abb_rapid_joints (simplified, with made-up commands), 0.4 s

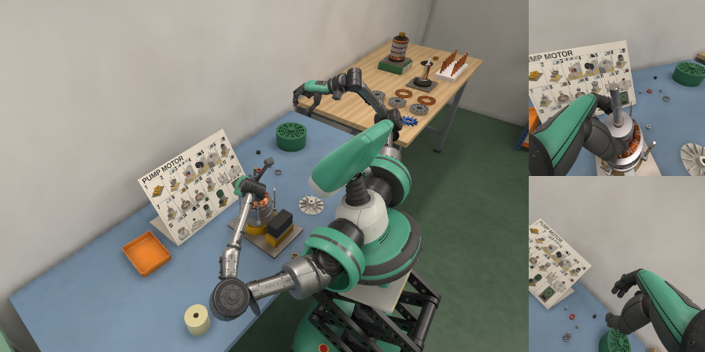R joints 134 71 -55 118 -93 90 -141, 467 -242 402, 41 7 -91, 89 16 42, 37, tips 15 21 124, 24 73 125, 6 73 126, -10 40 66, -21 39 60. L joints 120 66 -77 132 87 -63 79, 471 64 196, -6 -53 -85, -100 9 1, 51, tips 13 -15 124, 23 -81 125, 5 -82 125, -10 -43 56, -22 -41 51. Torso joints 110. Base. Camera -95 751 1056, 45 -59 -66, -81 -59 -3
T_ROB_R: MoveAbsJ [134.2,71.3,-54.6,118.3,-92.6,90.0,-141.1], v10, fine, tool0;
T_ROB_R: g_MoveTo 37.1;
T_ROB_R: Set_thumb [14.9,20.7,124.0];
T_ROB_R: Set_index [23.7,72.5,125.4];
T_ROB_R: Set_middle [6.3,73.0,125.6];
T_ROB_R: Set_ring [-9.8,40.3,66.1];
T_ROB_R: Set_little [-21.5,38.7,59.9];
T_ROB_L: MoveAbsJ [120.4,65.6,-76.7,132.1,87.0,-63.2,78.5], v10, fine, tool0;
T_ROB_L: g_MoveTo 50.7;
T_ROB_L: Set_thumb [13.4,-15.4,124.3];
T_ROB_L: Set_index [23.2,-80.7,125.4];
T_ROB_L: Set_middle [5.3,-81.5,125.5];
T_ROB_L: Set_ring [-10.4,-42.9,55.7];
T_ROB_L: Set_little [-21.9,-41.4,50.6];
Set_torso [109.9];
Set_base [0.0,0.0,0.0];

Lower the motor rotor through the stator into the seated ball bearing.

T_ROB_R: MoveAbsJ [134.2,71.4,-54.6,118.5,-92.5,90.0,-141.1], v10, fine, tool0;
T_ROB_R: g_MoveTo 37.5;
T_ROB_R: Set_thumb [14.8,20.6,123.9];
T_ROB_R: Set_index [24.2,72.6,125.3];
T_ROB_R: Set_ring [-9.8,40.4,65.9];
T_ROB_R: Set_little [-21.1,38.7,59.5];
T_ROB_L: MoveAbsJ [119.5,66.1,-77.1,132.8,85.7,-62.4,78.8], v20, fine, tool0;
T_ROB_L: g_MoveTo 35.6;
T_ROB_L: Set_thumb [20.5,-59.8,108.1];
T_ROB_L: Set_index [22.0,-56.4,120.3];
T_ROB_L: Set_middle [5.7,-58.1,119.0];
T_ROB_L: Set_ring [-10.6,-43.2,55.4];
T_ROB_L: Set_little [-21.3,-41.0,50.8];
